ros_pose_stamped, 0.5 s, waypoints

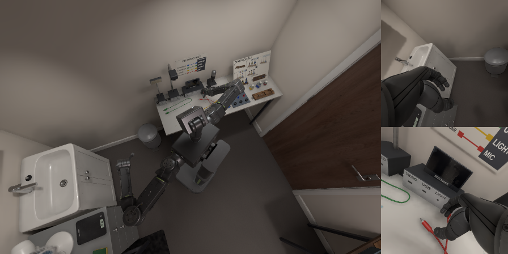R 354 -546 890, 10 15 -98, 83 -56 0, 33, tips 13 17 105, 20 62 105, 5 62 105, -9 34 56, -18 32 50. L 364 384 1073, -18 -7 -98, -92 -33 19, 26, tips 13 -20 104, 20 -59 105, 5 -59 105, -9 -34 56, -18 -33 50. Base. Camera -112 264 2239, 24 -31 -92, -79 -62 1
right_pose: {position: {x: 0.3541, y: -0.5455, z: 0.8898}, orientation: {x: -0.879, y: -0.470, z: -0.077, w: 0.042}}
right_gripper: {position: 0.0328}
right_thumb: {thumb_x: 0.0127, thumb_y: 0.0166, thumb_z: 0.1047}
right_index: {index_x: 0.0198, index_y: 0.0622, index_z: 0.1054}
right_middle: {middle_x: 0.0052, middle_y: 0.0619, middle_z: 0.1052}
right_ring: {ring_x: -0.0087, ring_y: 0.0342, ring_z: 0.0558}
right_little: {little_x: -0.0176, little_y: 0.0325, little_z: 0.0503}
left_pose: {position: {x: 0.3637, y: 0.3835, z: 1.0730}, orientation: {x: 0.814, y: -0.573, z: -0.056, w: 0.080}}
left_gripper: {position: 0.0261}
left_thumb: {thumb_x: 0.0126, thumb_y: -0.0201, thumb_z: 0.1041}
left_index: {index_x: 0.0201, index_y: -0.0588, index_z: 0.1051}
left_middle: {middle_x: 0.0051, middle_y: -0.0588, middle_z: 0.1049}
left_ring: {ring_x: -0.0086, ring_y: -0.0339, ring_z: 0.0555}
left_little: {little_x: -0.0182, little_y: -0.0325, little_z: 0.0502}
base: {forward: 0.0000, left: 0.0000, turn_left: 0.000}

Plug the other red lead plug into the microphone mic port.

right_pose: {position: {x: 0.3580, y: -0.5352, z: 0.8591}, orientation: {x: -0.918, y: -0.393, z: -0.050, w: 0.020}}
right_gripper: {position: 0.0069}
right_thumb: {thumb_x: 0.0133, thumb_y: 0.0307, thumb_z: 0.1023}
right_index: {index_x: 0.0193, index_y: 0.0534, index_z: 0.1044}
right_middle: {middle_x: 0.0052, middle_y: 0.0539, middle_z: 0.1038}
right_ring: {ring_x: -0.0087, ring_y: 0.0343, ring_z: 0.0548}
right_little: {little_x: -0.0175, little_y: 0.0324, little_z: 0.0494}
left_pose: {position: {x: 0.3638, y: 0.3834, z: 1.0730}, orientation: {x: 0.814, y: -0.573, z: -0.056, w: 0.081}}
left_gripper: {position: 0.0265}
left_thumb: {thumb_x: 0.0126, thumb_y: -0.0195, thumb_z: 0.1042}
left_index: {index_x: 0.0201, index_y: -0.0588, index_z: 0.1048}
left_middle: {middle_x: 0.0050, middle_y: -0.0587, middle_z: 0.1049}
left_little: {little_x: -0.0180, little_y: -0.0325, little_z: 0.0503}
base: {forward: 0.0000, left: 0.0003, turn_left: 0.001}
